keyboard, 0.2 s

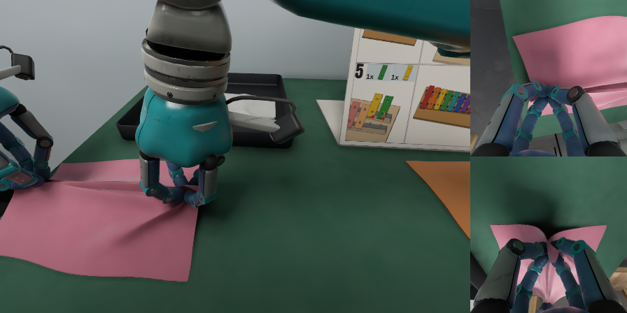R -58 186 159, -16 99 2, -75 -11 -65, 4, tips 0 -8 120, 8 0 120, 0 10 120, -8 0 119. L -251 182 179, 18 98 -2, 75 -13 64, 2, tips 0 6 123, 8 0 121, 0 -10 121, -6 0 123. Base. Head 4 40. Camera 226, 0 64 77, 100 0 0

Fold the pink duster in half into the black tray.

R> a1 r12 x4 L> d1 r11 x2
